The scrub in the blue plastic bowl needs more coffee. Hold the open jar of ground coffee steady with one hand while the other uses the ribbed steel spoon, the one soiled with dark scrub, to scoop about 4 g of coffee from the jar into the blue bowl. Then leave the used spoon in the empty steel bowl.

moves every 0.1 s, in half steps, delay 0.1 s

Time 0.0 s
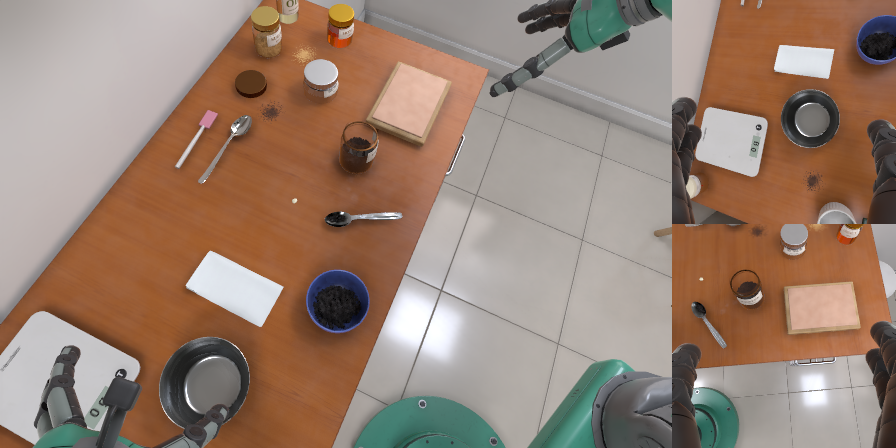C565 R573611373451582529546496589126t500425646i512574647m488574647e631525302 L458609255490584554592528473126t500575645i512426647m488426647e500522173

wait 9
Lt500499500i500501500m500501500
R496504498502492496500t500506500i500494500m500494500 L502500502500500498500t500494500i500506500m500506500
R494508495507484495500t500512500i500489500m500489500 L503502506500498496500t500488500i500512500m500512500
R491514493511478491500i500489500m500489500 L506506517499496492500t500488500i500512500m500512500
R487518491513472489500t500510499i500490499m500490499 L511508525500494486500t500490500i500511500m500511500
R485520490513468487500t500507500i500489500m500489500 L513510530500492484500t500493500i500511500m500511500
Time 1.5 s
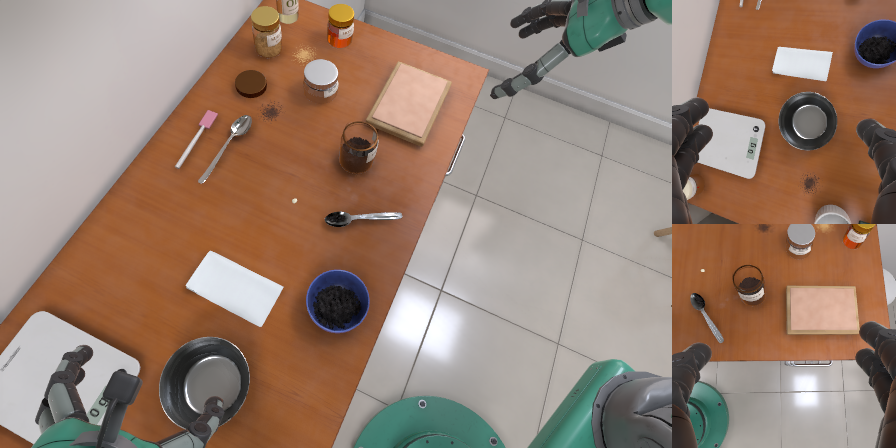C565 R572613372451583528537491592111t500435646i512564647m488564647e631525302 L459610257492584554593526474110t500565646i512437647m488437647e499522174

R485518488514466485500t500506500i500489500m500489500 L515510532500492482500t500495500i500511500m500511500
R487518489514466485500t500505500i500488500m500488500 L514508534500492482500t500495500i500511500m500511500
R487520489515466488500t500506500i500489499m500489499 L514506536500490482500t500494500i500511500m500511500
R485520490515466488500t500507500i500489494m500489494 L514508536500490484500t500493500i500511500m500511500
R485518488513466487500t500508500i500488489m500488489 L514510534500492482500t500492500i500511500m500511500
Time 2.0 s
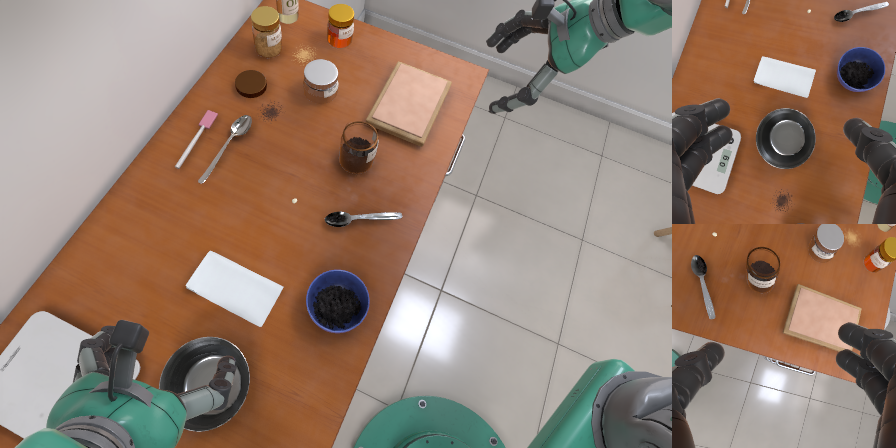C565 R568618369453585525507476597086t500445646i512548647m488548647e629528305 L463612265502585553598510481086t500555646i512452647m488452647e495523183

R485520488513466487500t500509499i500487485m500487485 L514512534500492482500t500491500i500512500m500512500
R485520488513466487500t500509496i500489489m500489489 L515512532500492482500t500491500i500512500m500512500
R485520488513466487500t500509492i500490494m500490494 L516510534500492482500t500491500i500512500m500512500
R485518488513466487500t500509489i500491498m500491498 L516508534500490482500t500491500i500513500m500513500
R487518491513466487500t500512487i500494499m500494499 L514508534500490482500t500489500i500506500m500506500
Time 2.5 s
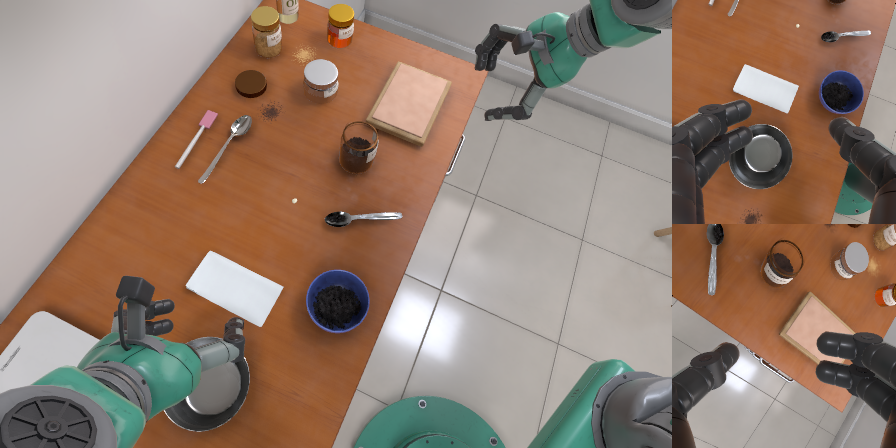C565 R564623366456587522474465590054t500458642i512529631m488529631e627530307 L467615274511584553599494488057t500543646i512469647m488469647e490525191

R485520490513466489500t500510491i500496500m500496500 L514510534500492482500t500488500i500506500m500506500
R485520488513466489500t500508495 L512510534500492482500t500487500
R485518488513464489500t500506499i500499500m500499500 L512510534500490480500t500497499i500504499m500504499
R485518488511464489500t500506500 L514510534500490482500t500487496i500511497m500511497
R487520491511464489500 L516510534500492482500t500495500i500501500m500501500
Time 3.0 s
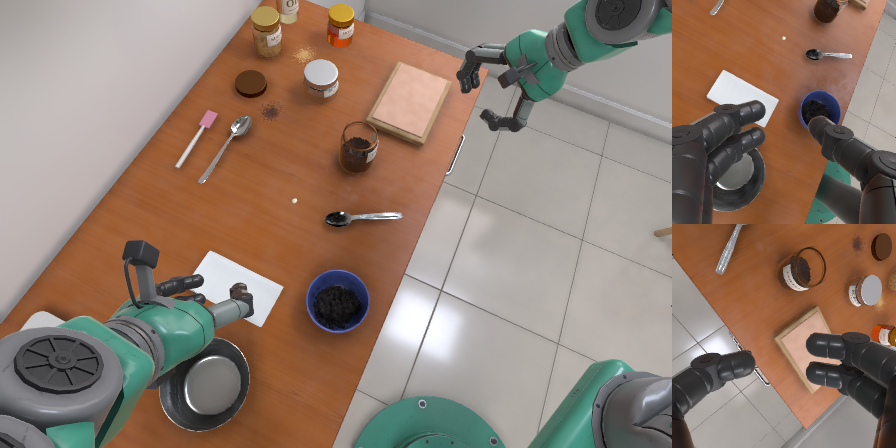C565 R560628363459589519444459572033t500472629i512523631m488523631e624532309 L471617283521582554597477497032t500527646i512478647m488478647e485529198

R487520491511464489500 L516510534500492482500t500490497i500506498m500506498
R485518488511466491500 L516512534500492480500t500501501i500495501m500495501
R485518488511466491500 L516512534500490482500
R485520488511464489500 L514510534500490482500t500503502
R487520489513464489500 L514508534500492482500
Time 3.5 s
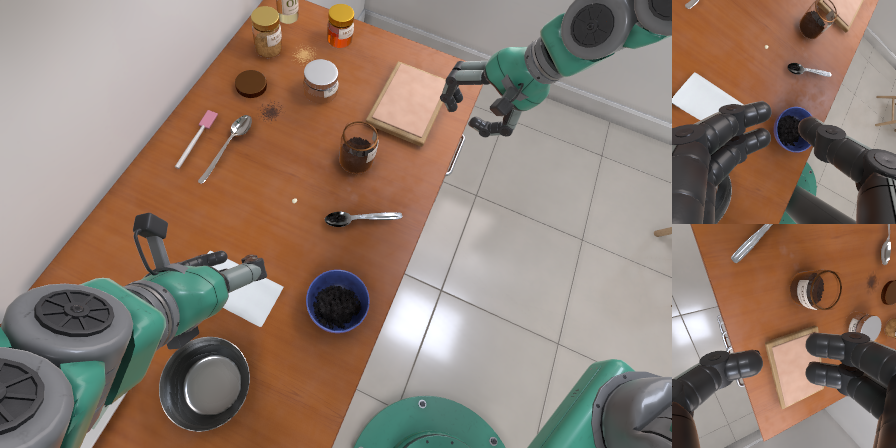C565 R557633360461591516422459546029t500476630i512523631m488523631e621535311 L475620292530578555592461504023t500521644i512481646m488481646e481533206

R485520488511464489500 L514508534500492482500
R485518490511464491500 L514510534500490482500
R485518490511464491500 L515512532500490482500
R487520489509464493500 L516512534500490482500
R487520489509464493500 L514510534500492482500
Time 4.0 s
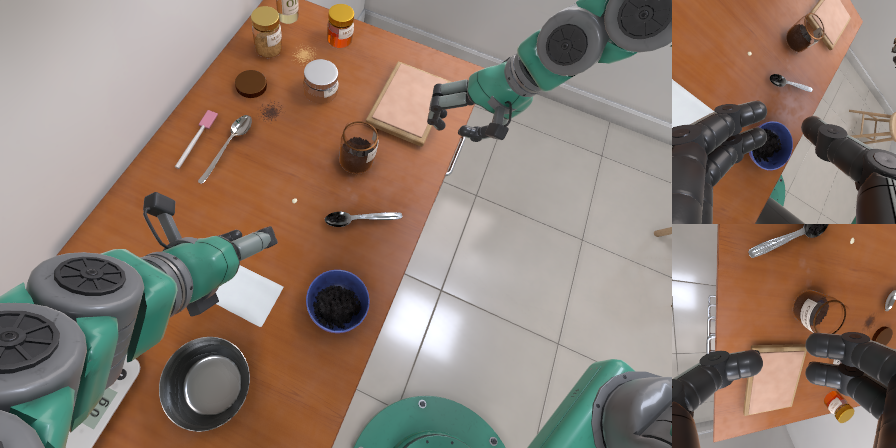C565 R553638357465593514408463514029t500476630i512523631m488523631e617538314 L479622301538572558584447512026t500522646i512479646m488479646e477538212

R485520488509462493500 L514510534500492480500
R485520488509462491500 L517510532500490482500
R485520490509464493500 L516512534500490482500
R485520490509464493500 L514512534500490482500
R485520490509462493500 L514512534500490482500
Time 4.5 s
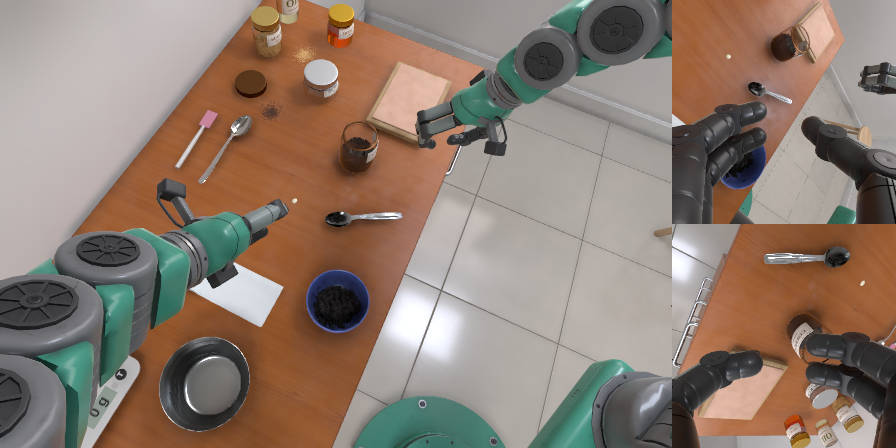C565 R549643354467594510407470480029t500476630i512523631m488523631e615542317 L483625310545566561573434518026t500522646i512479646m488479646e473544219

R485518488509462493500 L515508532502490482500
R485518490509464493500 L514508534502492482500
R485518490511464493500 L514510534500492482500
R485518490509464493500 L514512534500490482500
R485518488509462495500 L517512532500490482500
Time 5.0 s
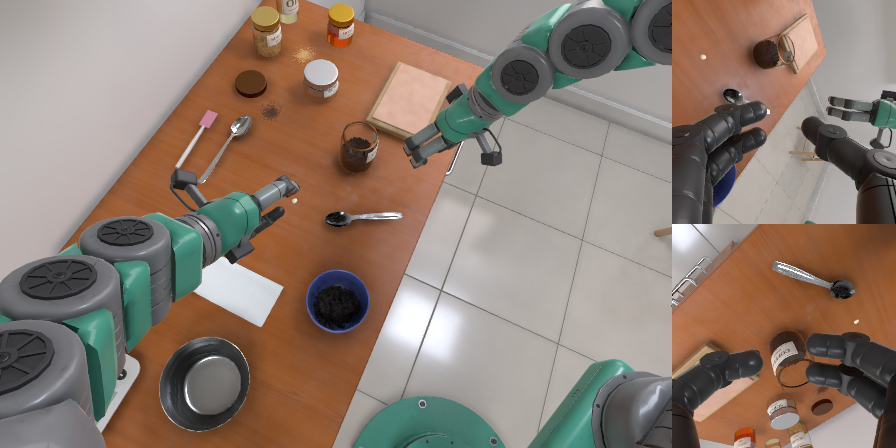C565 R546648352471595507418479448029t500476630i512523631m488523631e610546319 L487627319550558564559423523026t500522646i512479646m488479646e471551225

R487518491507462495500 L517510532500490480500
R487518491507462495500 L516510534500492482500
R487520491507462495500 L514510534500492482500
R485520488507462495500 L517510532500492482500
R485520488506462497500 L517510530500490482500
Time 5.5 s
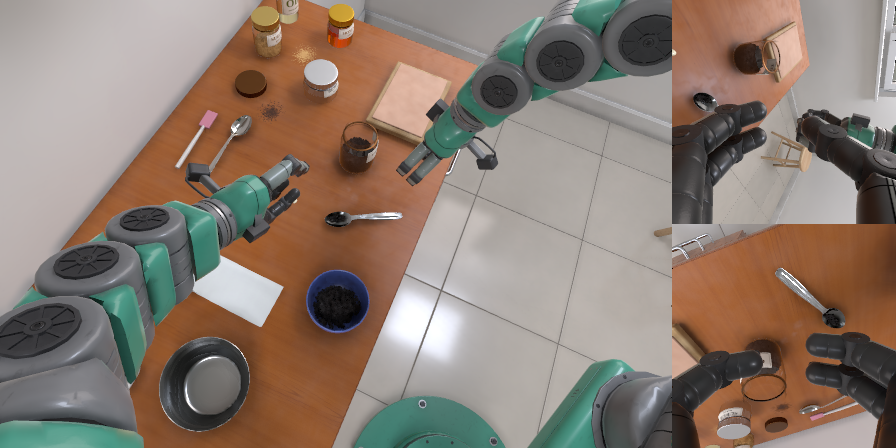C565 R542653349473596504440486421029t500476630i512523631m488523631e607550321 L491630328554549568544414528026t500522646i512479646m488479646e469559230

R485520490506462497500 L515510528500492484500
R487520491507462495500 L510508519499494488500
R485520490507462495500 L505504511
R485520488506462497500
R485520488506462497500
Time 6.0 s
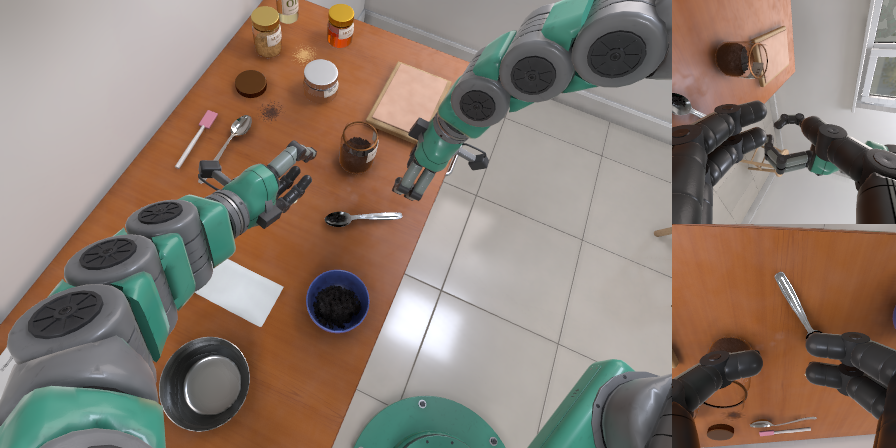C565 R539658346477597501470493405029t500476630i512523631m488523631e602554323 L494632334555543571531410530026t500522646i512479646m488479646e469564234

R487526491507464495500
R489536491504466496500
R493554493504470496500
R496566498504474498500
R498562500502480498500
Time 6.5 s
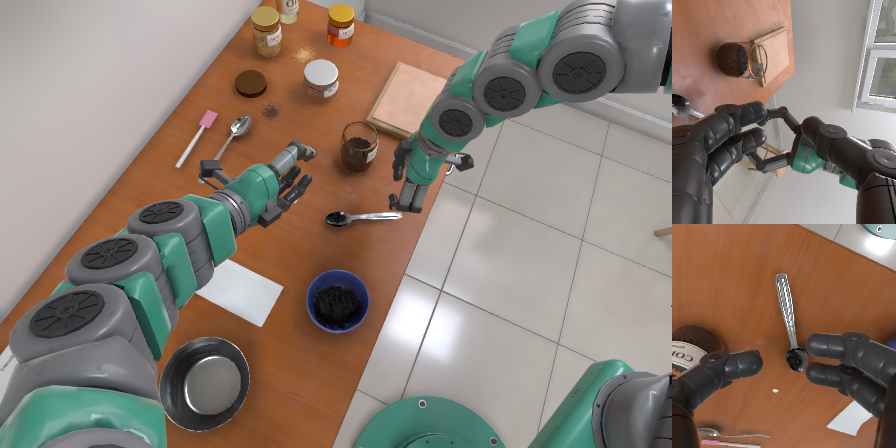C565 R536667343480598498500498400029t500476630i512523631m488523631e597561326 L494632334555543571531410530026t500522646i512479646m488479646e469564234

R502548500502486498500
R502526500502492500500
hold
hold
hold
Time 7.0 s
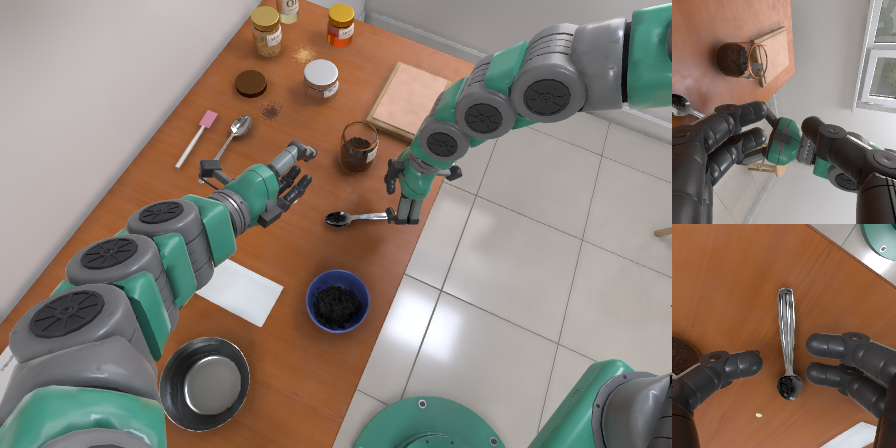C565 R536677343481598497512500401029t500476630i512523631m488523631e593567329 L494632334555543571531410530026t500522646i512479646m488479646e469564234

hold
R490510499500500496500
R480520496501500490500
R469532493502500486500
R465540490502500484500
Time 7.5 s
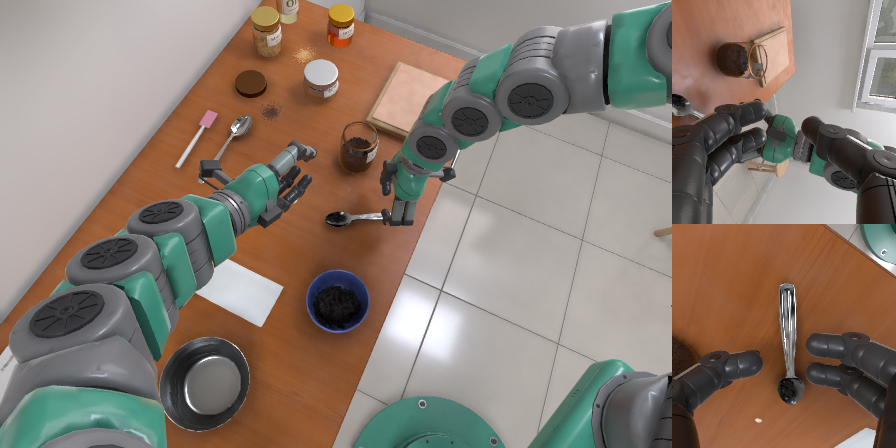C565 R533680343485599498512500401029t500476630i512523631m488523631e589568328 L494632334555543571531410530026t500522646i512479646m488479646e469564234

R469542491503500488500
R476538495503500492500
R486534496
R492526499
R496518500
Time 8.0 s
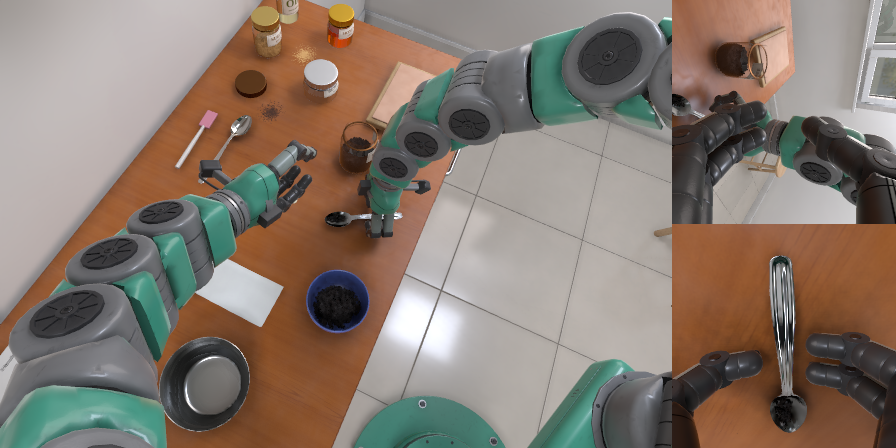C565 R527690341493600499512500401029t500476630i512523631m488523631e572573327 L494632334555543571531410530026t500522646i512479646m488479646e469564234

R498510500
R500504500
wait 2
R500504500
R500506500
hold
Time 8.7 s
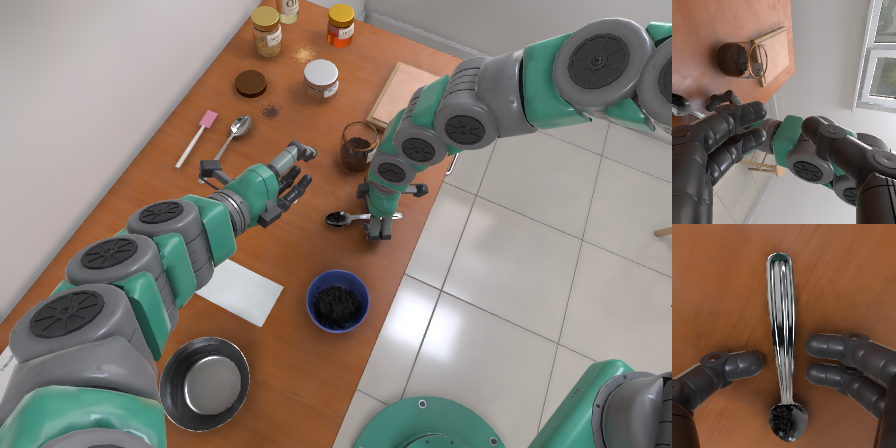C565 R527692341493600499512500401029t500476630i512522630m488523631e571575328 L494632334555543571531410530026t500522646i512479646m488479646e469564234

Rt500500499i500499500m500498499
Rt500503498i500497499m500496498
Rt500506497i500495499m500494498
Rt500505498
Rt500503500
R500500500i500498501m500498500
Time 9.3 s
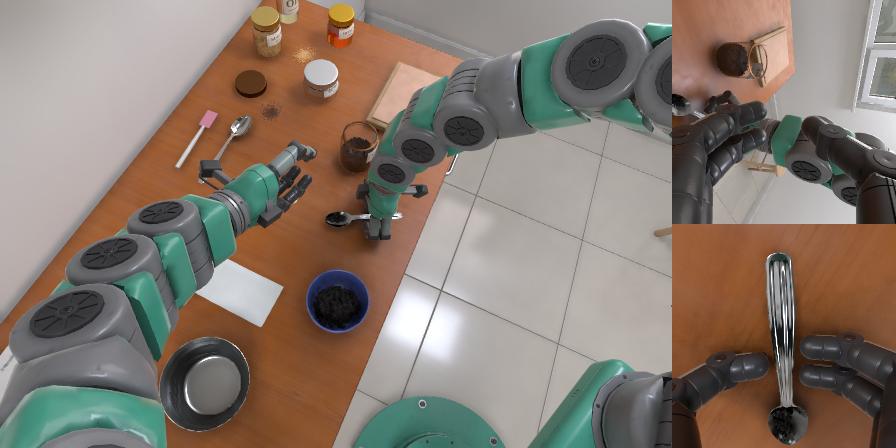C565 R527692341493600499512500401018t500482627i512518628m488517629e571575328 L494632334555543571531410530026t500522646i512479646m488479646e469564234

hold
Rt500501500i500498501
Rm500499501
Rt500501500m500499501
Rt500501501i500499501m500498501
Rt500502500i500499501m500498500
Ri500498501
Rt500502500m500498500
hold
Ri500498500
Rt500501500m500499500
R500500500m500499500
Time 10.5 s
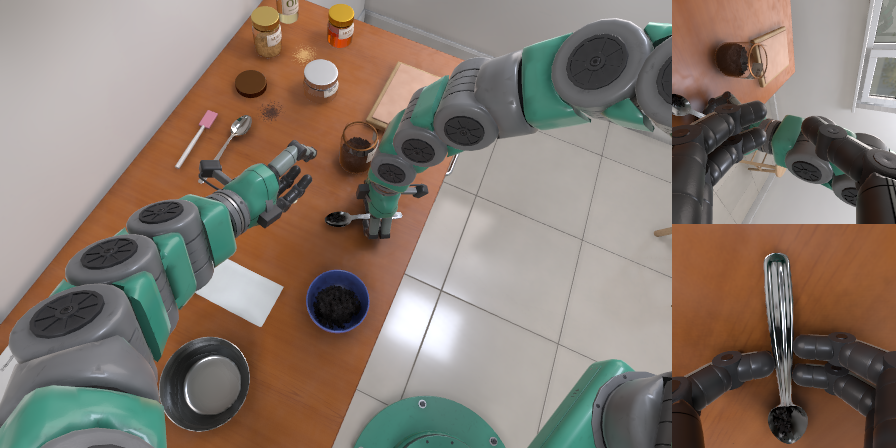C565 R527692341493600499512500401011t500485628i512514629m488513630e571575328 L494632334555543571531410530026t500522646i512479646m488479646e469564234

Rt500502500
Ri500498501m500499500
Rm500498500
Ri500498500
Rt500502499i500497500
Rm500498499
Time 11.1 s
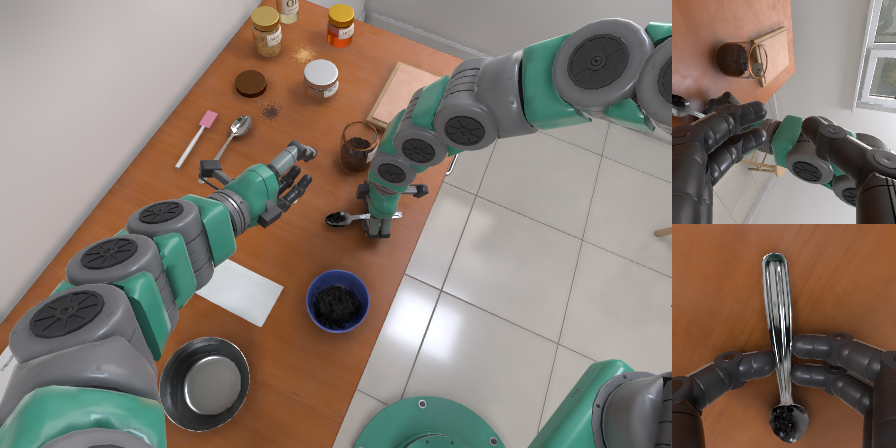C565 R527692341493600499512500401010t500486629i512513630m488512630e571575328 L494632334555543571531410530026t500522646i512479646m488479646e469564234

hold
R500498500t500503499
R500494500
R500484500
R500476500
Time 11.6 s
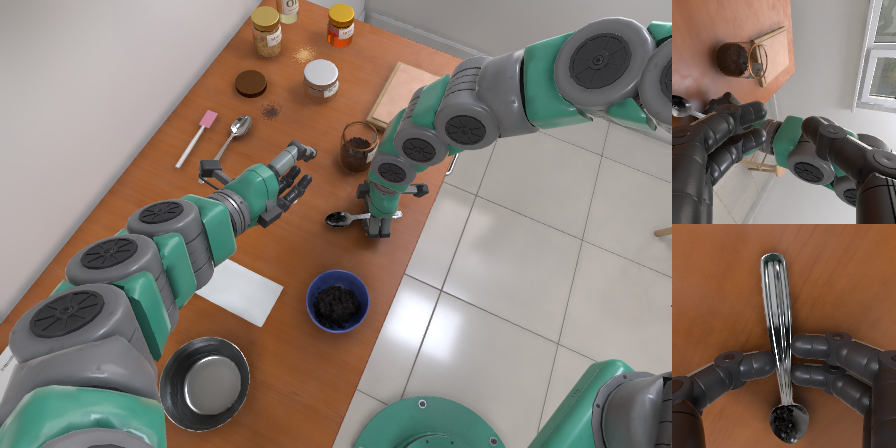C565 R527691341493600499512500401009t500486629i512513630m488512630e571574327 L494632334555543571531410530026t500522646i512479646m488479646e469564234

R500464500
R500454500
R500446500498506500500
R500442500498512500500
R498436502496520500500
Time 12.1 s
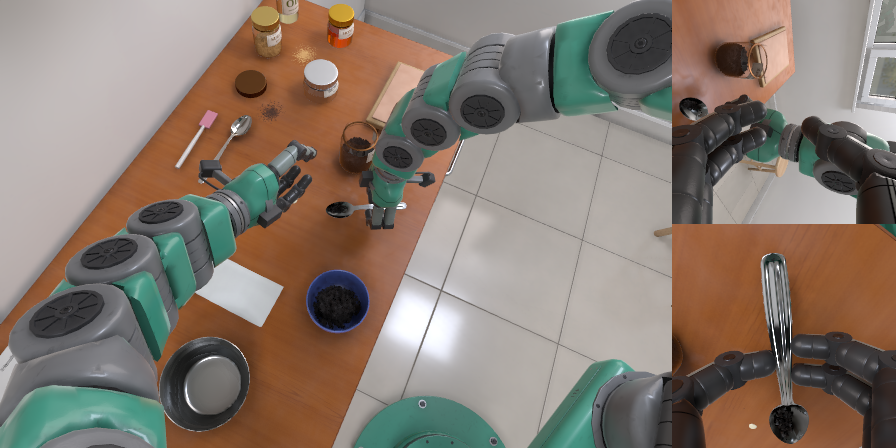C565 R527680341492600499509500400009t500486629i512513630m488512630e575568325 L494632334555543571531410530026t500522646i512479646m488479646e469564234

R496434502494528501500i500497498
R498436502494536501500
R498436504494538501500
R498438504494538499500
R498446504494538499500
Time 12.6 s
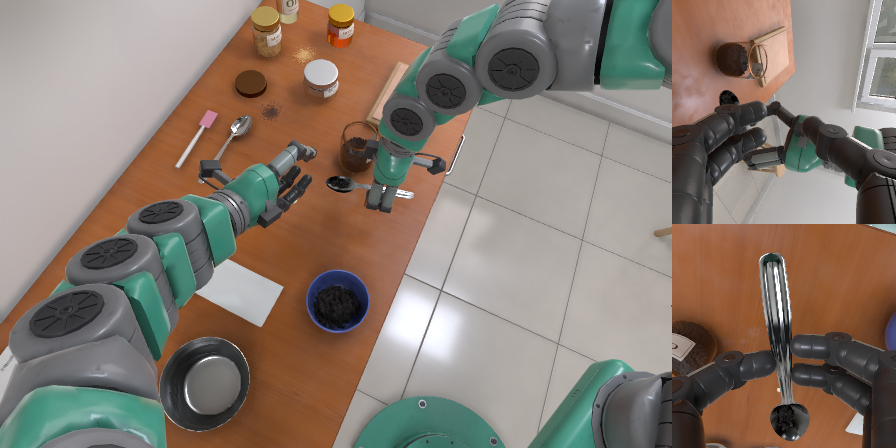C565 R526663342490599497481495402009t500486629i512512630m488512630e579558322 L494632334555543571531410530026t500522646i512479646m488479646e469564234

R496464504494540501500
R496482504492540501500
R498492502492538499500
R498496502492538499500
R498498502492538499500
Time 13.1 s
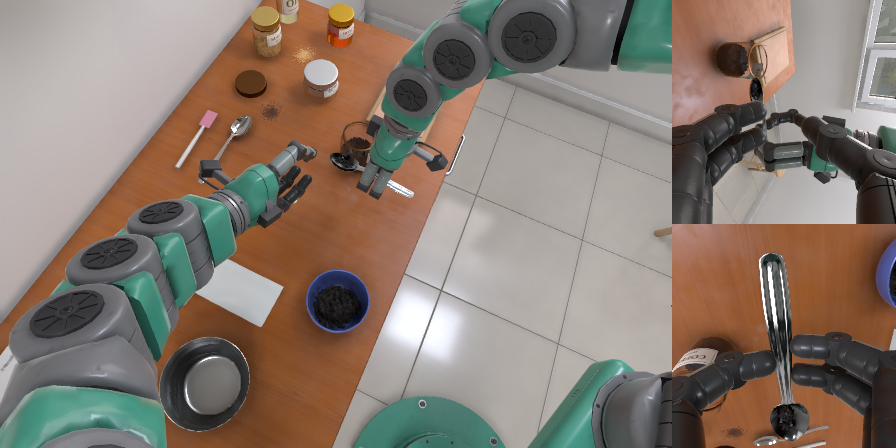C565 R525656343489599495449490415009t500486629i512512630m488512630e580553321 L494632334555543571531410530026t500522646i512479646m488479646e469564234

R498498504492538499500
R500498504494538501500
R500496504494538501500
R498496504494538499500
R496496504492538499500
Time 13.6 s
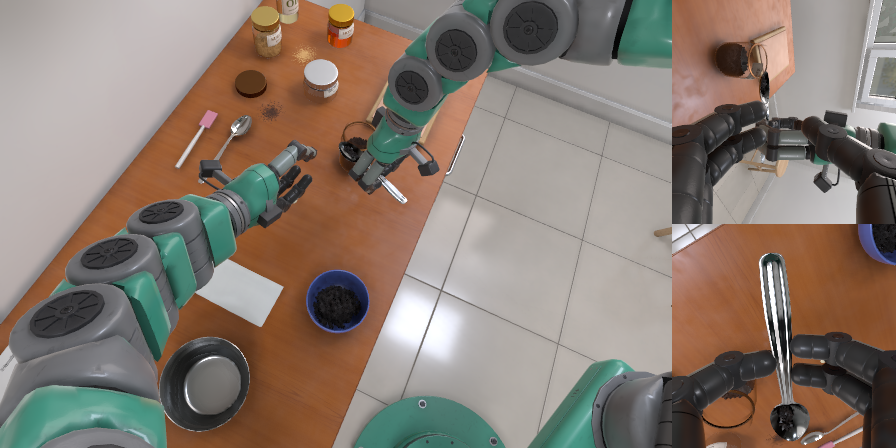C565 R525655343486599492423485438009t500486629i512512630m488512630e581552322 L494632334555543571531410530026t500522646i512479646m488479646e469564234

R498498504492538499500
R498498504492538499500
R498498504492538499500
R498496504490538499500e506504505
R498496502490538499500e504506504
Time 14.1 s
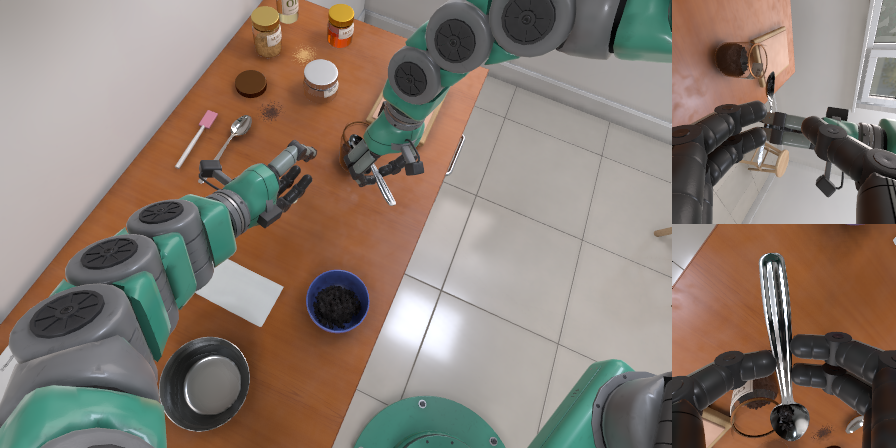C565 R524655344484598490407482469009t500486629i512512630m488512630e580552323 L494632334555543571531410530026t500522646i512479646m488479646e469564234

R498498502490538497500
R500498502492538497500
R500498502492538497500
R498498502490538499500
R498498502490538499500
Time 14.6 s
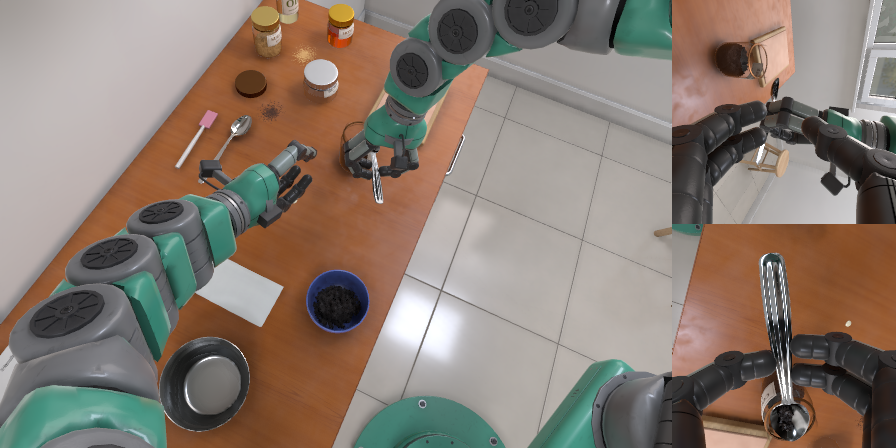C565 R524654345483598487402483504009t500486629i512512630m488512630e581552324 L494632334555543571531410530026t500522646i512479646m488479646e469564234

R498498502490536497500
R498498502490536497500
R498498504490538497500
R498498504490538497500
R498498502490538497500
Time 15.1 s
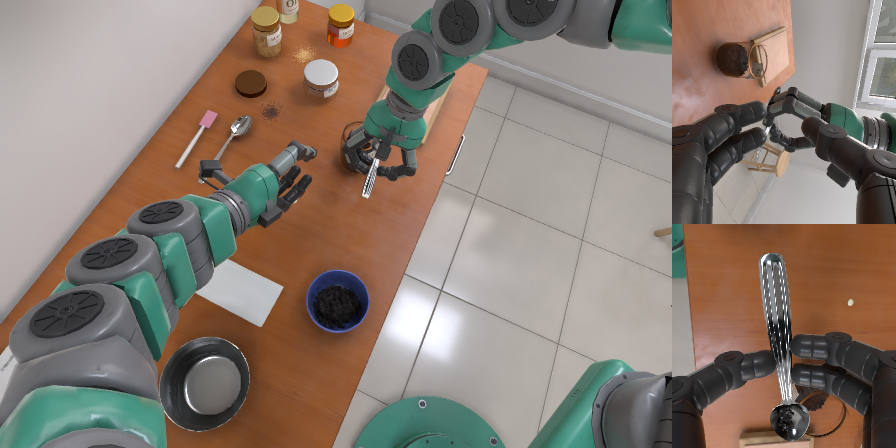C565 R523653346480597485408487538009t500486629i512512630m488512630e581552325 L494632334555543571531410530026t500522646i512479646m488479646e469564234

R498498502490536497500
R498498502488536497500
R498498504489538495500
R498498504489538495500
R498496504489536495500i500497498m500499500
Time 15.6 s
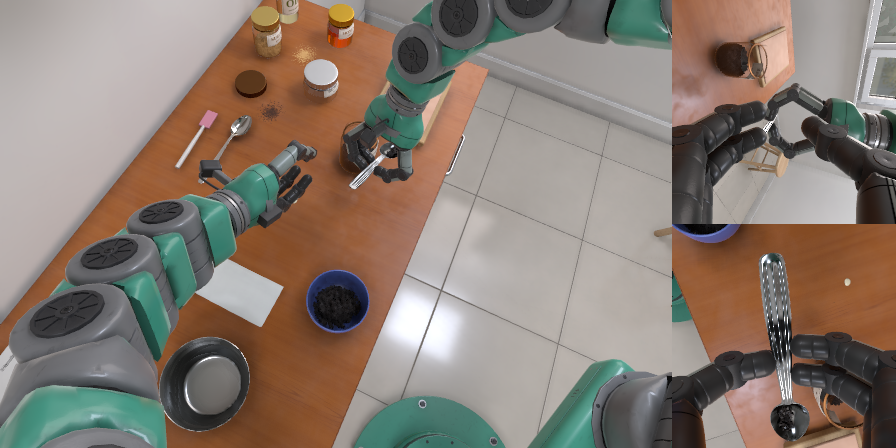C565 R522653346479596483426496567009t500486629i512512630m488512630e580552326 L494632334555543571531410530026t500522646i512479646m488479646e469564234

R498496504488536497500
R498496504490538497500
R498496504490538497500
R498496504489536495500
R498498504489536495500
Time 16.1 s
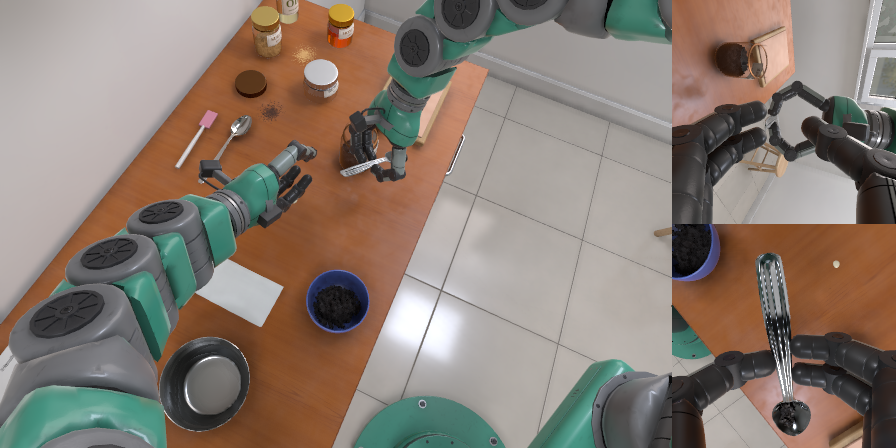C565 R522652347476595481453506588009t500486629i512512629m488512631e580551327 L494632334555543571531410530026t500522646i512479646m488479646e469564234

R498496504488538497500
R498496504488538497500
R498494504489536495500
R498494502487536493500 L502502504
R498494502487536493500 L507506509
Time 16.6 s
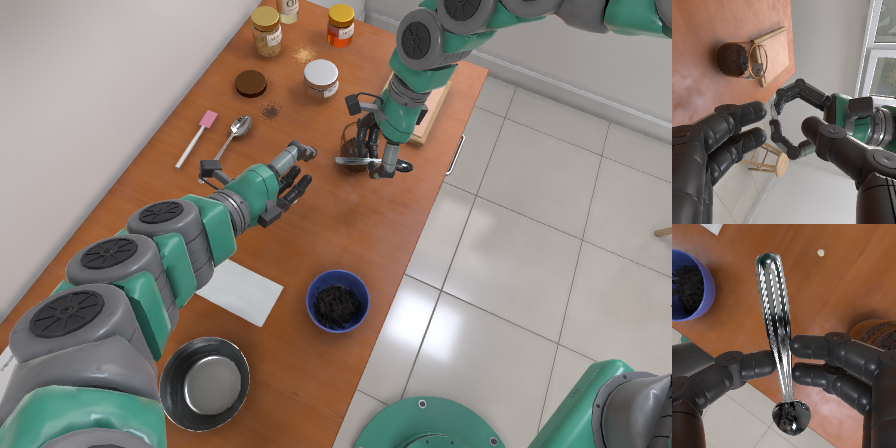C565 R521651348474594479484517597009t500486629i512512629m488512631e580551328 L494632334555543571531410530026t500522646i512479646m488479646e469564234

R498494504487536494500 L512510515
R498494504487536494500 L518514522
R498494504487536494500 L521516526
R498494504487536493500 L523516529
R498494504487536493500 L523516529
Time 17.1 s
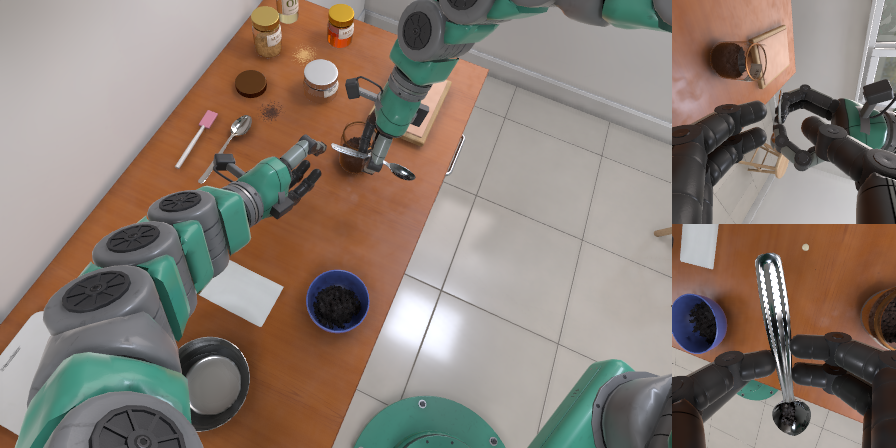C565 R520649348471593476517529594009t500486629i512512629m488512631e580551329 L498635339556543571531410530026t500522646i512479646m488479646e471567239

R498494502487534494500 L521516528
R498496502489530495500 L516514522
R498496502492522495500 L510510515
R500498500496514498500 L505506509
hold
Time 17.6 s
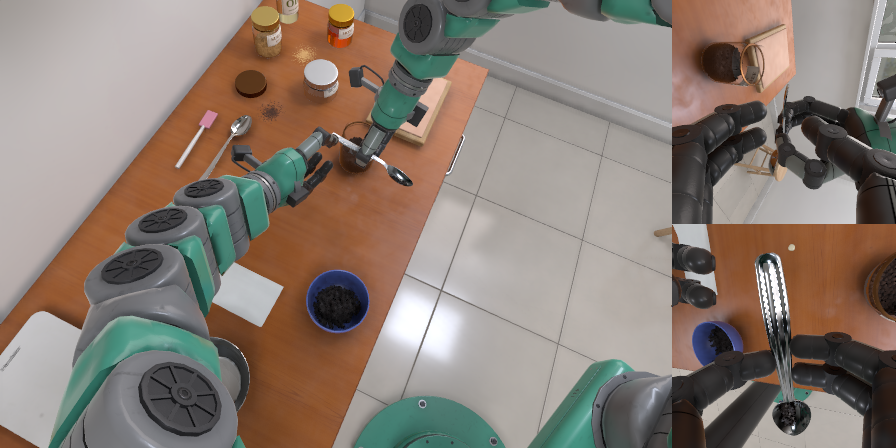C565 R520648349470592475542536583009t500486629i512512629m488512631e579550329 L503638344555543571531410530026t500522646i512479646m488479646e474570245

hold
hold
Ri500498500m500497499
hold
hold
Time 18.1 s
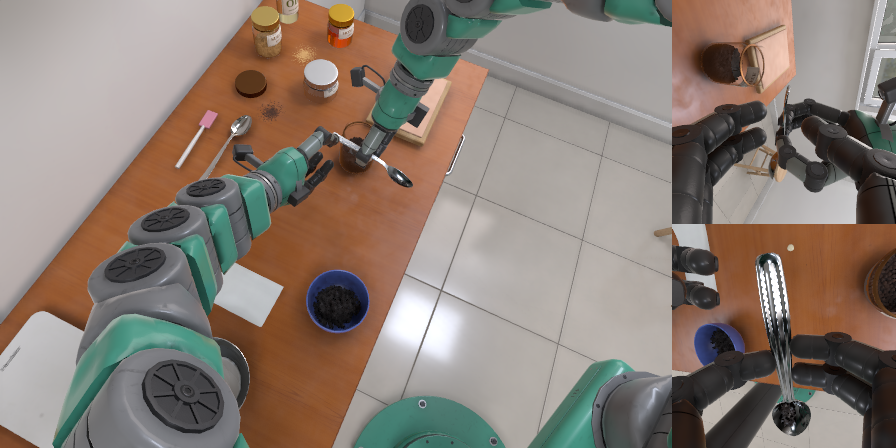C565 R520648349469592475543536583009t500486629i512512630m488512631e580550329 L503638345555543571531410530026t500522646i512479646m488479646e474570245

L504502504502498502500
L509506509506498503500
L516512516508496505500
L520518522509496507500
L523518525507496507500
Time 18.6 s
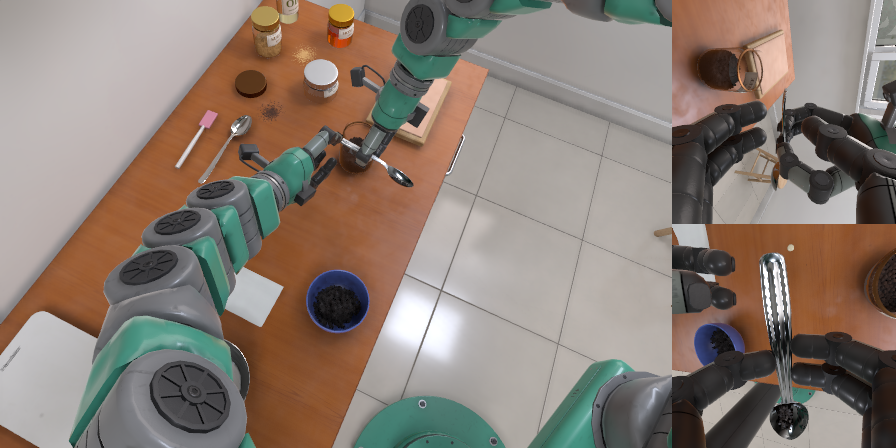C565 R520648349469592475543536583009t500486629i512512630m488512631e580550329 L505640347553542574533410527026t500522646i512479646m488479646e475572246

L519516524
L516510520502498500500
L510508515
L507504509
Ri500497498
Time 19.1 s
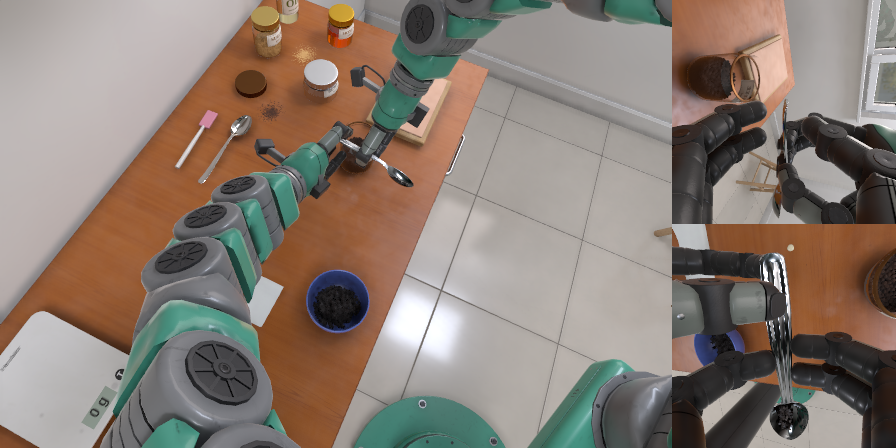C565 R520648349469592475543536583009t500486629i512512630m488512631e580550329 L509643353551541576535410525026t500522646i512479646m488479646e478576249

hold
hold
Lt500496500i500503500m500503500
Lt500495500i500504500m500504500
Lt500495500i500504500m500504500
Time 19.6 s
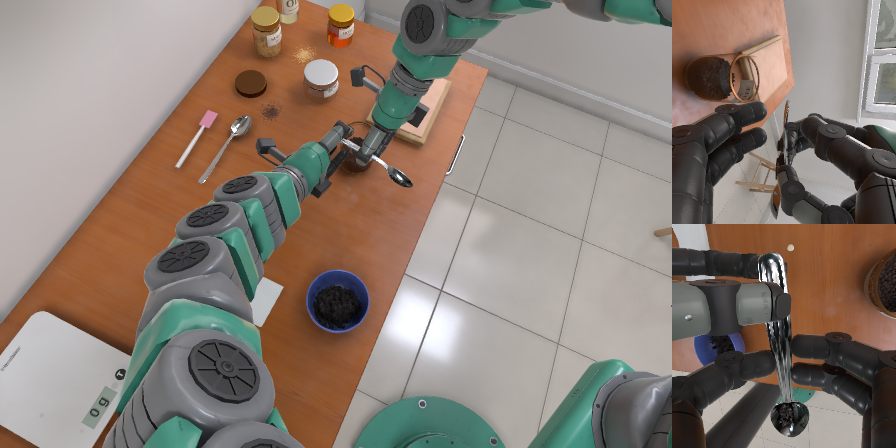C565 R520648349469592475543536583008t500486629i512512630m488512631e580550329 L509643353551541576535410525024t500521646i512480646m488480646e479576250

Lt500495500i500504500m500504500
Lt500495500i500504500m500504500
Lt500495500i500504500m500504500
Lt500495500i500504500m500504500
Lt500495500i500504500m500504500
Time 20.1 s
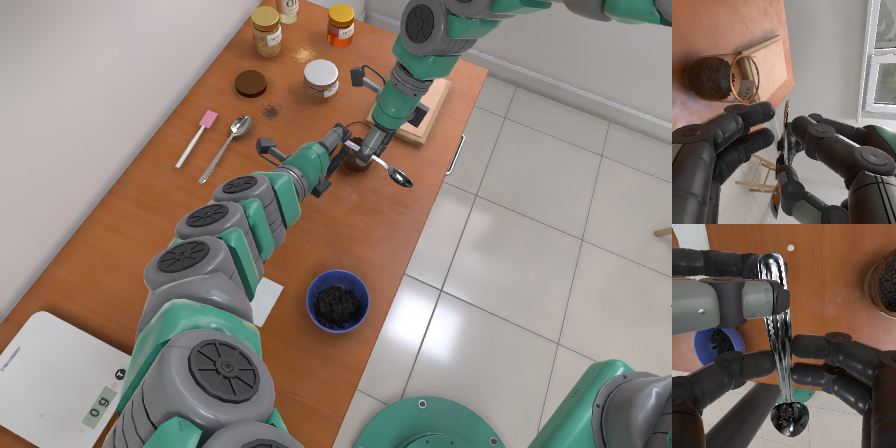C565 R520648349469592475543536583008t500486629i512512630m488512631e580550329 L509643353551541576535410525010t500513646i512486646m488486646e479576250

Lt500495500i500504500m500504500
Lt500495500i500504500m500504500
Lt500495500i500504500m500504500
Lt500499500i500505500m500504500
Li500499500m500505500
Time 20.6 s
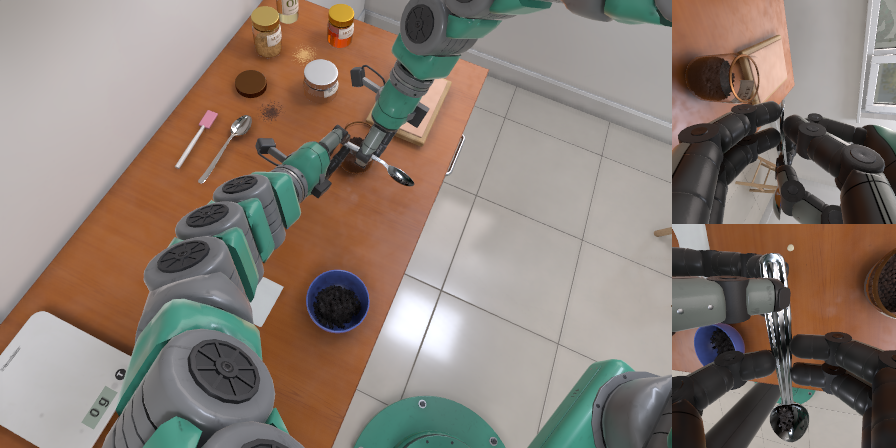C565 R520648349469592475543536583008t500486629i512512630m488512631e580550329 L509643353551541576535410525000t500508646i512490647m488491647e479576250

Lt500491496i500506498m500505498
Lt500478488i500514493m500512493
Lt500469480i500523488m500520488
Lt500469479i500524487m500523487
hold
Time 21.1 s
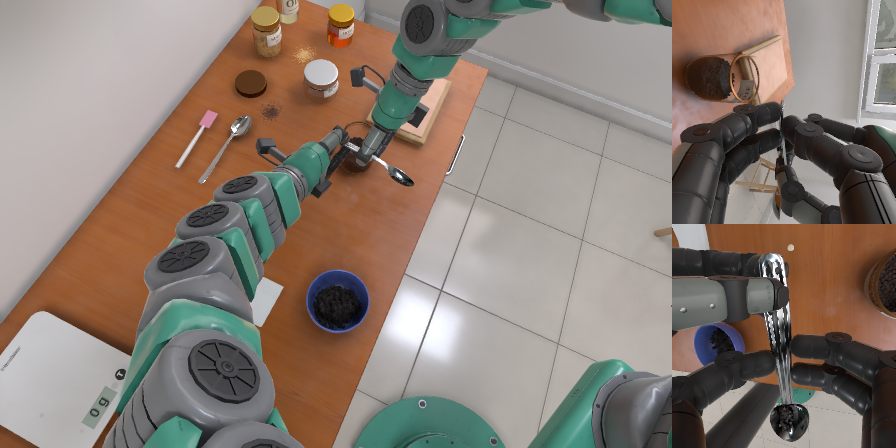C565 R520648349469592475543536583009t500486629i512512630m488512631e580550329 L509643353551541576535410525000t500505645i512491646m488492646e479576250

Lt500471480
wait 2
Rt500502500i500498500m500498499
Rt500496505i500506507m500505505
Rt500475517i500526517m500527516
Rt500453518i500542518m500545518
Rt500446510i500551510m500555510
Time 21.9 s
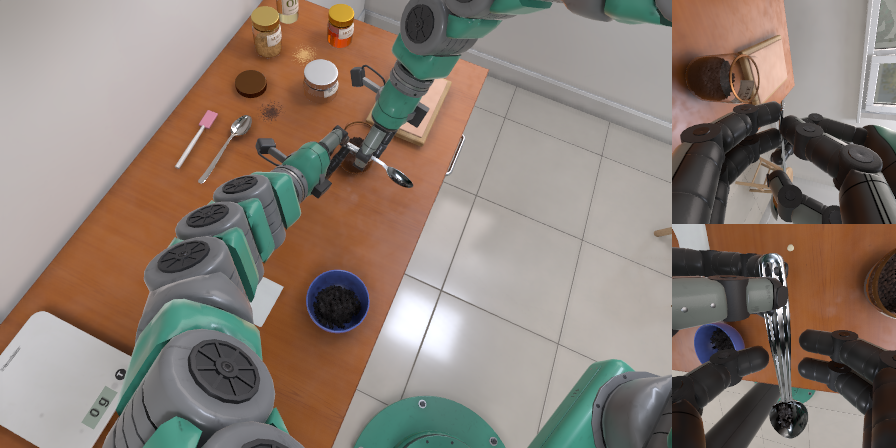C565 R520648349469592475543536583034t500474641i512526642m488525642e580550329 L509643353550541576535410525000t500505645i512491646m488492646e479576250

Rt500465502
Rt500483498
Rt500492498i500511498m500508498
hold
R500496502t500503499i500498499m500498499
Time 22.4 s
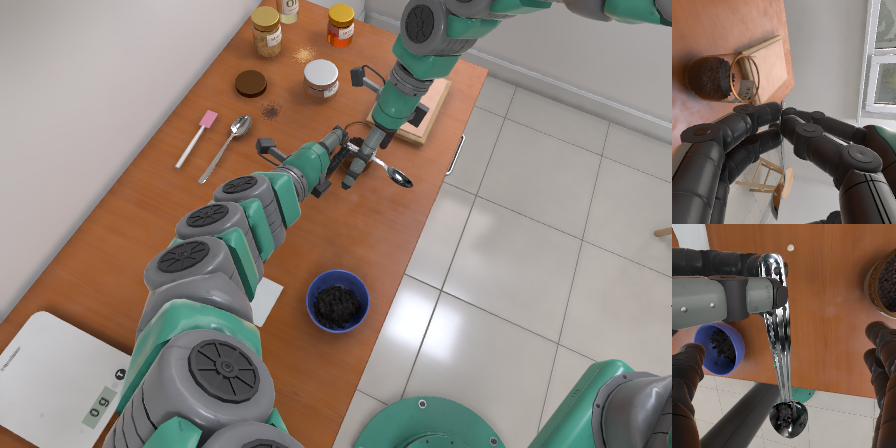C565 R520648349469592475543536583126t500427646i512572647m488573647e580550329 L509643353550541576535410525000t500505645i512491646m488492646e479576250

R504486504i500496500m500496500
R509474507i500496500
R515462510t500501500i500501500m500499500 Lt500472481i500525486
R519456514500500502500t500504501i500498501m500498501 L498500502502500502500
R526466517505498511500t500501500i500498500m500499500 L495496511507500507500
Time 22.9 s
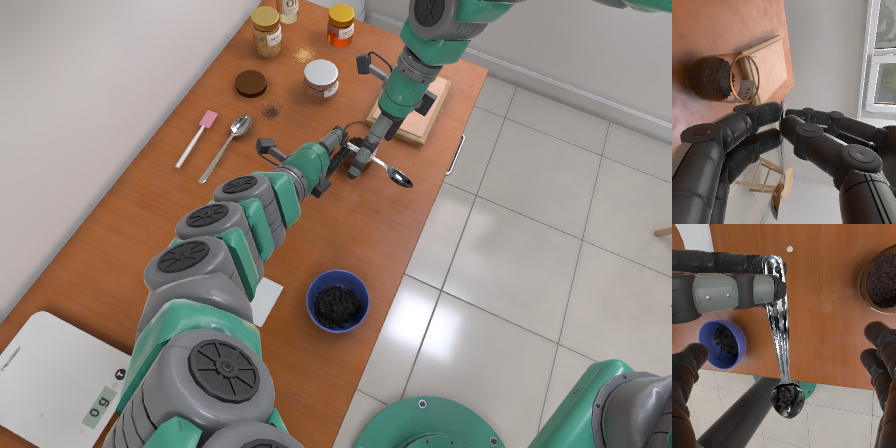C565 R522641351469592476543536583121t500431646i512570647m488569647e582547329 L509643353550541576535410525000t500505645i512491646m488492646e479576250

R532482520510498517500t500501500i500498500 L491490525513500511500
R538498520515496526500t500503501i500497501m500497501 L488484539520500518500
R544508523519496530500t500499500i500501500m500501500 L483482548526500523500
R544516523521496532500t500503500i500498500m500498500 L482480552529500525500e518522520
R544514525520498534500t500498499i500501499m500500499 L480478554531498526500e515518524
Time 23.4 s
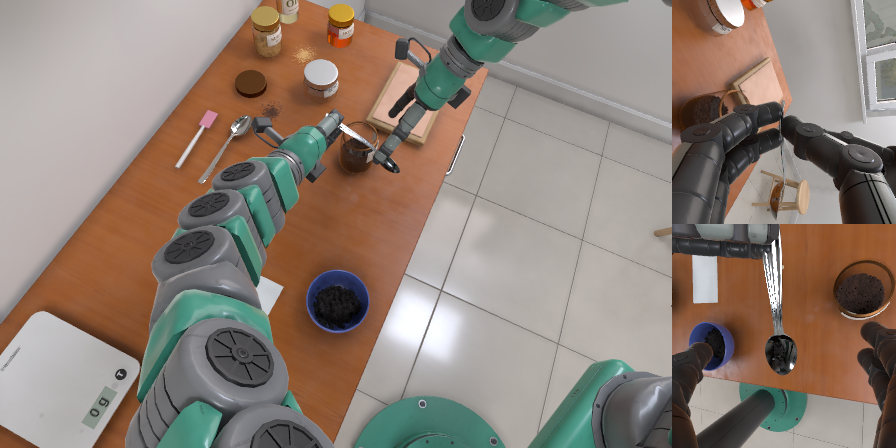C565 R531639356452586485534534588116t500433647i512567648m488568648e601547329 L505640362546535582548413511000t500505645i512491646m488492646e481579252

R544516523518498534500t500501500 L480478552531498526500e515516526
R544516525518496534500t500497499 L480478552529498525500e519520530
R536518524520496534500 L480478554529498527500e521524530
R529518525520498534500e593578500 L480480552529498525500e521526532
R523518529520498534500e576578502 L485484543524498521500
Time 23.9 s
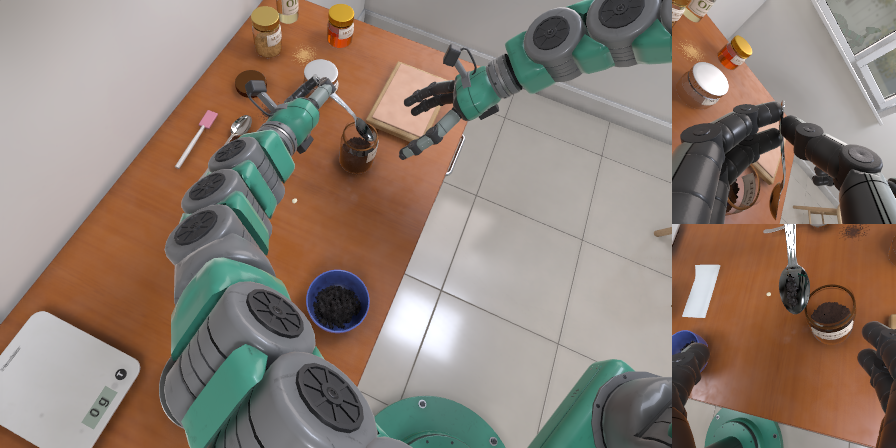C565 R540643363428569497522526594118t500432646i512567647m488567647e630562330 L500634376539523589567427490000t500505645i512491646m488492646e485584260

R519518528520496534500e564578505 L489486531519498514500
R515520530520496534500e549572509 L492492517511498507500
R515522530519496532500e536564516
R513524528519496532500e526562523
R507532525519498530500e517564526
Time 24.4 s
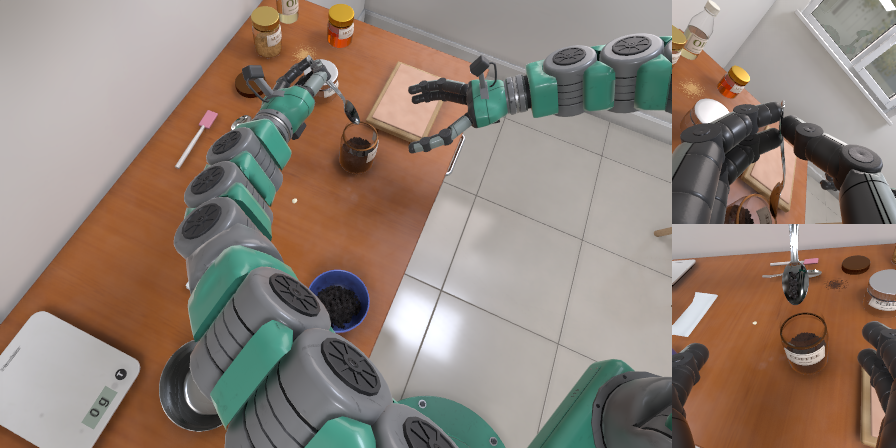C565 R544647371410544504512515598118t500431645i512567647m488567647e646581332 L497632381536517592574435483000t500505645i512491646m488492646e488588265

R498552520517498528500e502574532
R489570511515498524500e486582537
R481584508514498520500e472588537
R478586502512498517500e464586536
R482574502511498513500e464570532 Lt500472482m500524487
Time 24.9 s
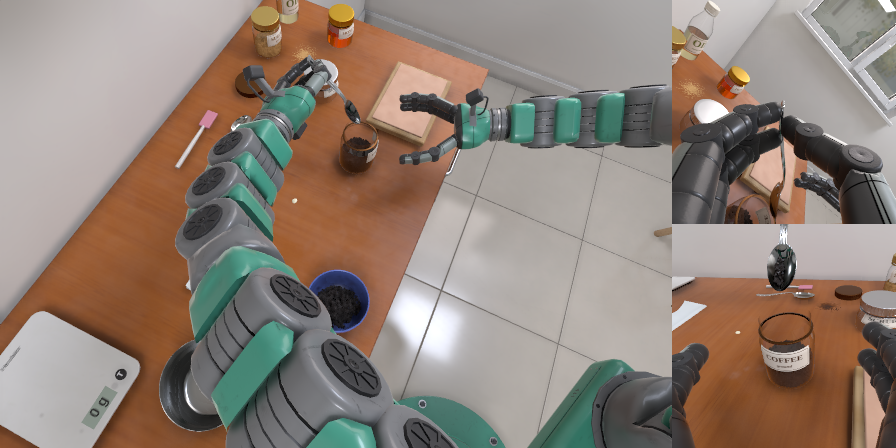C565 R542663374403522507508504600118t500431645i512567647m488567647e645601340 L497631381536517592574434483000t500505645i512491646m488492646e488588265

R488552503507500511500e471550523
R494528501504500504500
R496510500
hold
hold
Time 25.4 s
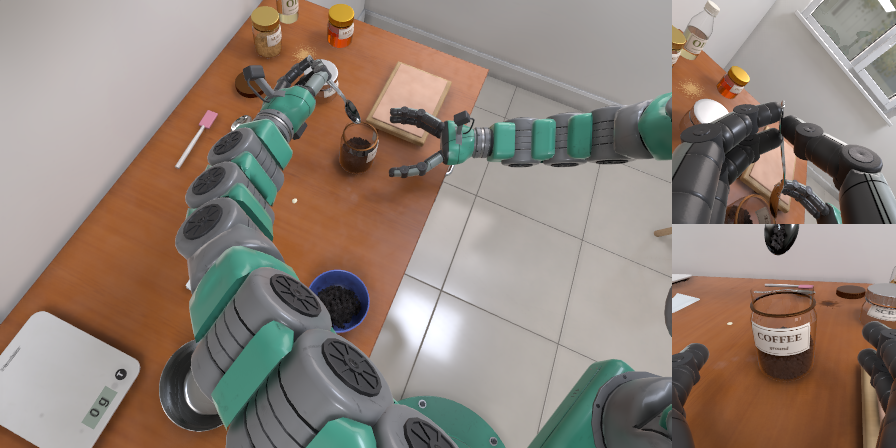C565 R539673375401516507507500600118t500431645i512567647m488567647e639612345 L497632381536517592574434483000t500505645i512491646m488492646e488588265

R492504499t500505500i500497500m500497500
R482510500t500510500i500492500m500492500e481504510
R470516503t500506501i500499500m500499500e466506518
R461522504t500504501i500498501m500498501e453508523
R457522505t500499500i500498500m500498500e447508524
